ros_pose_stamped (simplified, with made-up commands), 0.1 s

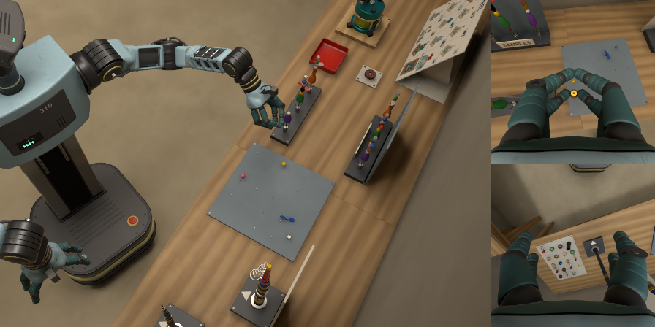R 500 -172 1132, 0 0 -100, 0 100 0, 112, tips 19 -66 131, 19 66 131, -19 66 131, -19 -66 131. L 467 552 994, 70 12 -70, 18 -98 1, 0, tips 19 8 130, 19 -5 130, -19 -12 131, -19 14 131. Base. Camera 966 -86 2239, -32 34 -88, 66 75 5
right_pose: {position: {x: 0.4995, y: -0.1721, z: 1.1315}, orientation: {x: 0.000, y: -1.000, z: 0.000, w: 0.001}}
right_gripper: {position: 0.1117}
right_thumb: {thumb_x: 0.0186, thumb_y: -0.0658, thumb_z: 0.1312}
right_index: {index_x: 0.0186, index_y: 0.0657, index_z: 0.1312}
right_middle: {middle_x: -0.0186, middle_y: 0.0657, middle_z: 0.1312}
right_ring: {ring_x: -0.0186, ring_y: -0.0657, ring_z: 0.1312}
left_pose: {position: {x: 0.4668, y: 0.5525, z: 0.9940}, orientation: {x: -0.919, y: -0.084, z: -0.383, w: 0.032}}
left_gripper: {position: 0.0000}
left_thumb: {thumb_x: 0.0186, thumb_y: 0.0078, thumb_z: 0.1304}
left_index: {index_x: 0.0186, index_y: -0.0052, index_z: 0.1305}
left_middle: {middle_x: -0.0186, middle_y: -0.0117, middle_z: 0.1310}
left_ring: {ring_x: -0.0186, ring_y: 0.0140, ring_z: 0.1307}
base: {forward: 0.0000, left: 0.0000, turn_left: 0.000}

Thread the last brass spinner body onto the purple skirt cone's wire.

right_pose: {position: {x: 0.4995, y: -0.1721, z: 1.1316}, orientation: {x: 0.000, y: -1.000, z: 0.000, w: 0.001}}
left_pose: {position: {x: 0.4415, y: 0.6109, z: 1.0180}, orientation: {x: -0.921, y: -0.077, z: -0.380, w: 0.031}}
left_thumb: {thumb_x: 0.0186, thumb_y: 0.0062, thumb_z: 0.1296}
left_index: {index_x: 0.0186, index_y: -0.0012, index_z: 0.1286}
left_middle: {middle_x: -0.0186, middle_y: -0.0066, middle_z: 0.1293}
left_ring: {ring_x: -0.0186, ring_y: 0.0091, ring_z: 0.1292}
